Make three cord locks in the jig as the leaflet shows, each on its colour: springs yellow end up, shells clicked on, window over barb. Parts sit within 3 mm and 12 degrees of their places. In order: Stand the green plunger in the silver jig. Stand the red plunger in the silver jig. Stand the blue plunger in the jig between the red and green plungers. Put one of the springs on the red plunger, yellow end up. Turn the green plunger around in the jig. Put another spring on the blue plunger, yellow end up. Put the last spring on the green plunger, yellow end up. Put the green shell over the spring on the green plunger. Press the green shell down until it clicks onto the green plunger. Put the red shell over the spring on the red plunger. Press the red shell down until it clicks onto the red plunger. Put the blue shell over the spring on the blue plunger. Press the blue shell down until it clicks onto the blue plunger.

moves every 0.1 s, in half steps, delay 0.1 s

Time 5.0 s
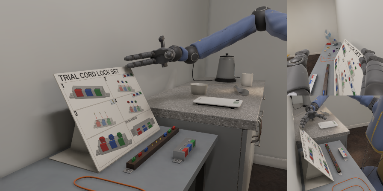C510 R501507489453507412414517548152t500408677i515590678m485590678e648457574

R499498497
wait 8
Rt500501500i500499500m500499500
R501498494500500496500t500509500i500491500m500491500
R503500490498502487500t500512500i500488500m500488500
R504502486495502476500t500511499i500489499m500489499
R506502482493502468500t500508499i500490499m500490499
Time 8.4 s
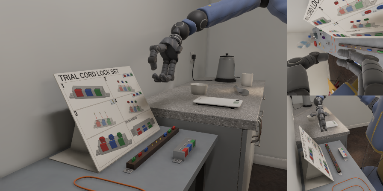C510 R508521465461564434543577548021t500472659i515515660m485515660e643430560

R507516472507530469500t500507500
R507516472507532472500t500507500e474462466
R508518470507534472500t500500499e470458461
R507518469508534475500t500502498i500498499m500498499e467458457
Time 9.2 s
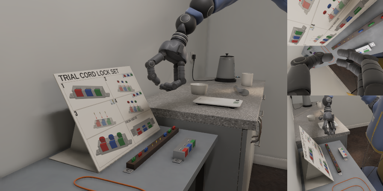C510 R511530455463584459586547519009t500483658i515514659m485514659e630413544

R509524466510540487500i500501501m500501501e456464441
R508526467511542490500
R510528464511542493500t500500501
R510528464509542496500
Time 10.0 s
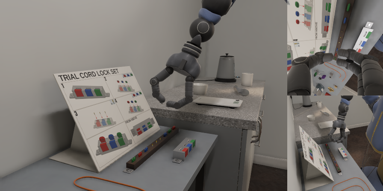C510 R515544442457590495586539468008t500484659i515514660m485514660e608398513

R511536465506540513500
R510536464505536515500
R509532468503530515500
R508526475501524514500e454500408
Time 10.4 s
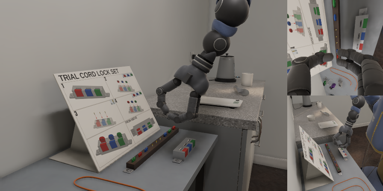C510 R516551435449585512570549447008t500484659i515514660m485514660e593395490

R507518483501516510500
R506510490501510505500
R501502494501504503500
hold
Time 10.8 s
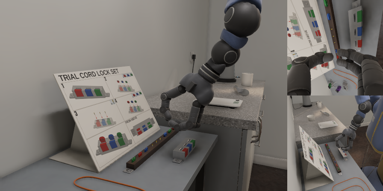C510 R517555432445582518560553440008t500484659i515514660m485514660e586394475

hold
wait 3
R500498496
hold
R502498497
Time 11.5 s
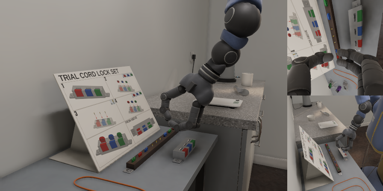C510 R517555432445582518560553440008t500484659i515514660m485514660e586394474

hold
hold
R494500494497502498500
R487504490494504494500
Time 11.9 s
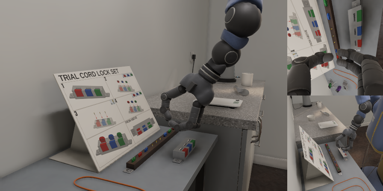C510 R517555432445582518560553441008t500484659i515514660m485514660e586394474

R475510483490508489500
R466514475484512484500
R453520465478516478500e468540539
R441526458474520473500e457554542
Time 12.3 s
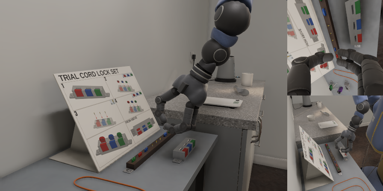C510 R513557429453587514560544433008t500484659i515514660m485514660e583398479

R432530453470522468500e446572547
R428534453468524465500e442584552
R434532459465526465500e442592554
R445530463466524466500e448592553
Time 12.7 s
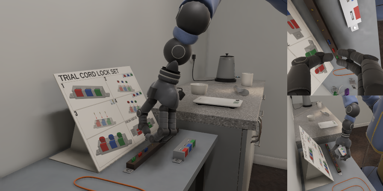C510 R499564419476597501554514417008t500484659i515514660m485514660e572412487

R457526470477516477500e457574533
R467526473487508490500e464554509
R482522483495504497500e478532498
R492518493
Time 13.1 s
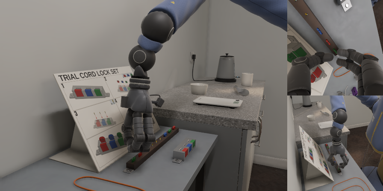C510 R489571412492599485543490411008t500484659i515514660m485514660e562428493

hold
hold
R501498498
hold
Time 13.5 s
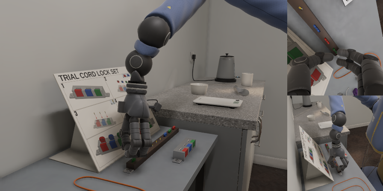C510 R488573412493599484543489410008t500484659i515514660m485514660e561430493

hold
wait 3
R503502499
R503504499
R503508499
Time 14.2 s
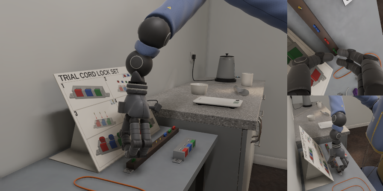C510 R488574412493598484543489410008t500484659i515514660m485514660e561430493

R501508498
R501508498
R501508498
hold
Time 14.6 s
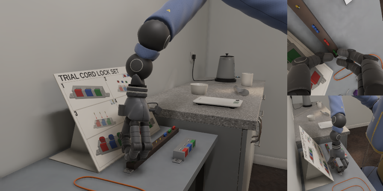C510 R488576412493598484543489410008t500484659i515514660m485514660e560431493

R503502499
hold
hold
Rt500504500i500496500m500496500
Rt500505500i500495500m500495500
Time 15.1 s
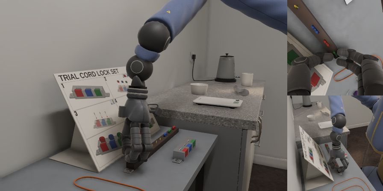C510 R489577412493598484543489410008t500484659i515514660m485514660e560432493

Rt500505500i500495500m500495500
Rt500504500i500495500m500495500
Rt500500499i500499500m500499500
Rt500502499i500498499m500498499
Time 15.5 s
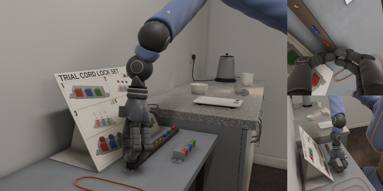C510 R489577412493598484543489410000t500490659i515509660m485509660e560432493

Rt500504498i500496498m500497498
Rt500505498m500496498
Rt500504498i500496498
R501496498i500495497
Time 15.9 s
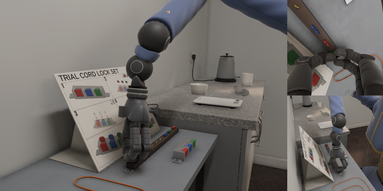C510 R489577412493598484543489410000t500491658i515509660m485506659e560432493

R501490498
R503482499
R512472507
R523466516
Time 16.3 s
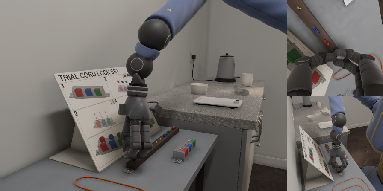C510 R489574412493598484543489410000t500491658i515509660m485505659e560431494

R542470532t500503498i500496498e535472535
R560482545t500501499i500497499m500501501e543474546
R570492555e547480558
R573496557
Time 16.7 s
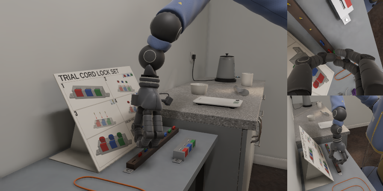C510 R499570420492598484543489410000t500490658i515508660m485506659e568425500

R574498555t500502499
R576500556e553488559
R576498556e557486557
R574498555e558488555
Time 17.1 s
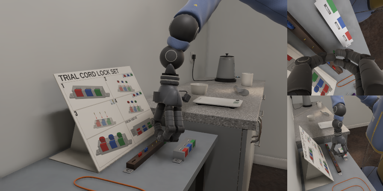C510 R515570433492598484543489410000t500490658i515508660m485506659e579422514

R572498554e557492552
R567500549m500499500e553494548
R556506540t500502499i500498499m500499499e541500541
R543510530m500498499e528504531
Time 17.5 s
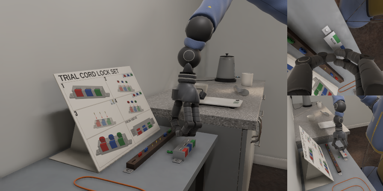C510 R530570444492598484543489410000t500491658i515506660m485506659e592419525

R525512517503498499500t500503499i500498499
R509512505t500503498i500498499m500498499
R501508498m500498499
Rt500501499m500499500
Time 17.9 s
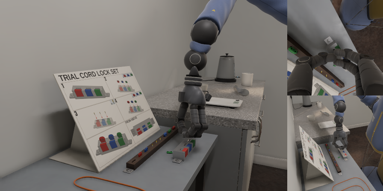C510 R535573448492599485544490411000t500493658i515506659m485506659e596420529

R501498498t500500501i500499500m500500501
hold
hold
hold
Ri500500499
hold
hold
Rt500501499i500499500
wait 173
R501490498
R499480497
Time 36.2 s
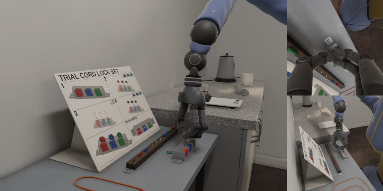C510 R535573448492599485543490411000t500492658i515506660m485506660e595420529

R491476492500492500500
R482476487502480501500
R482484487503460502500t500497500i500503500m500503500e492488482
R486492489504446505500t500491501i500509500m500509500e491488481
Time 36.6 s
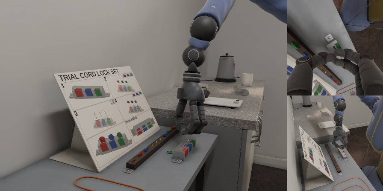C510 R533568447493599485550490414000t500492658i515506660m485506660e596418527

R492496490504440505500t500487501i500511500m500511500e490488478
R492496493505438503500t500489500i500511500m500511500e486488476
R491496492505438503500e486488473
R487496490504438505500e484486468
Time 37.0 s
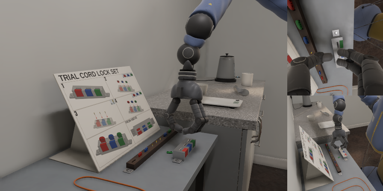C510 R531567445497599486582494442013t500481659i515516660m485516660e594415522

R488498488504438505500e484486465
R487498490504438505500e482486464
R487498490505438503500e481486461
R486498489505438503500e482486459
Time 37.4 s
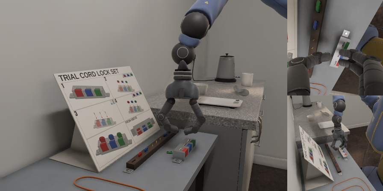C510 R528567444500599488599498486019t500478658i515520660m485520660e590411514

R487498487504438505500e483486458
R487498487504438505500e485486459
R488498488504438505500e484486456
R489500491505438503500e486486457
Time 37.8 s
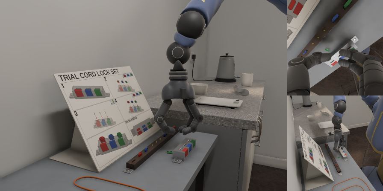C510 R525567442502600491595501532019t500478658i515520660m485520660e587407504

R489500491505438503500e487486455
R490500489504438505500e490486454
R492500490504438505500e490484457
R493502491504438505500e490486457
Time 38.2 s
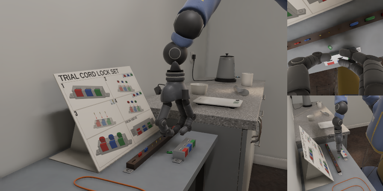C510 R523568440503600496570501571019t500478658i515520660m485520660e584404494

R492504493504438505500e492488458
R492508490505440503500e486504480
R487520490503464502500e471532513
R484536488e461544519
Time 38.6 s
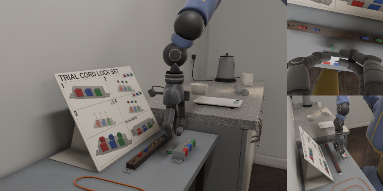C510 R521569439501600500531500595019t500478658i515520660m485520660e582401486

R489536491
R496522495
R500508496
hold
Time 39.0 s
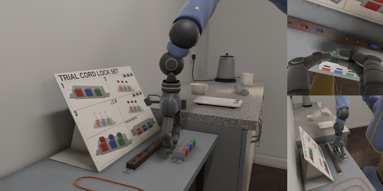C510 R518576438501600500526500597019t500478658i515520660m485520660e576408488

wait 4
R501498498
hold
hold
R500500500500496500500
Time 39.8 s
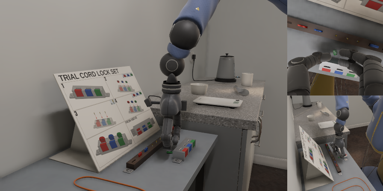C510 R519576437500600500526500597019t500478658i515520660m485520660e576408488

R500506500500494500500e494514518
R501508498500494500500e490524529
R501510498e489528531
R501510498e490522522
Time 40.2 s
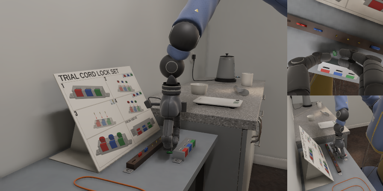C510 R519577438500600500523500597019t500478658i515520660m485520660e575411491

R501510498
R499508497
R499508497
R501508498
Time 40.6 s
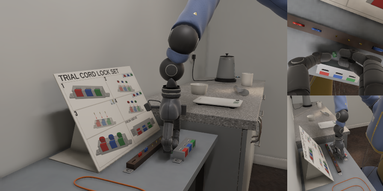C510 R518580438500600500523500597019t500478658i515520660m485520660e573414493

R501506498
R501506498
R501504498
R501502498
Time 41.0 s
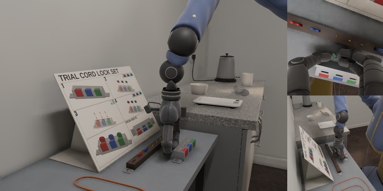C510 R519582438500600500523500597019t500478658i515520660m485520660e572415493

R501502498
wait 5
Rm500501500
Ri500501500
hold
Rt500506500i500496500m500495500
Rt500505500
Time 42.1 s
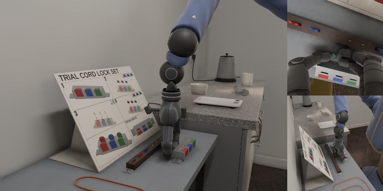C510 R519582438500600500523500597020t500478658i515520660m485520660e572416493

Rt500505500i500495500
Rt500503500i500495500m500495500
Rt500503500i500495500m500495500
Rt500503500i500495500
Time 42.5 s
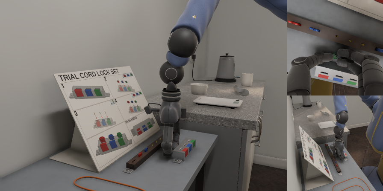C510 R519582438500600500523500597009t500484658i515515660m485515660e572416493

Rt500503500i500495500m500495500
Rt500500499i500500499m500499499
Rt500502498i500498498m500498498
hold
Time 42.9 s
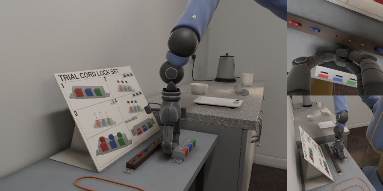C510 R519582438500600500523500597005t500485659i515512661m485512661e572416493

Rt500503498i500497499m500497499
hold
hold
R501496498
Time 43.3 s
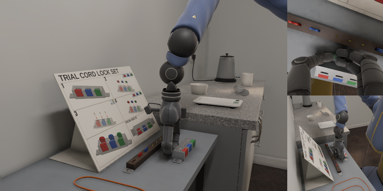C510 R519582438500600500523500597005t500484658i515512660m485512660e572416493

R501494498
R501490498
R499488497
R499484497
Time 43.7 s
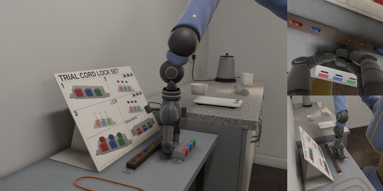C510 R519581438500600500523500597005t500484658i515512660m485512660e572415493

R501478498
R502462497
R503450495500504500500
R507462492500524500500
